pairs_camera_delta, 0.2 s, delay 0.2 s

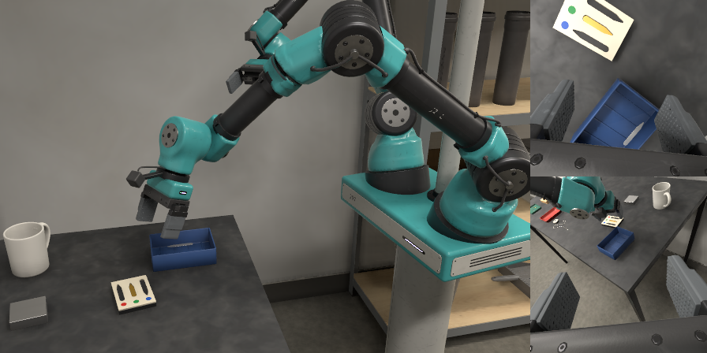R -46 -236 1431, -48 62 -62, -85 -15 51, 94. L -225 99 1142, -31 94 13, -67 -31 67, 87. Camera 656, 0 -92 -39

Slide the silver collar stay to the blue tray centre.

R: position x=+0 y=+0 z=+0 | L: position x=+17 y=-15 z=+38 rotation rx=-1.0 ry=+18.3 rz=+8.7
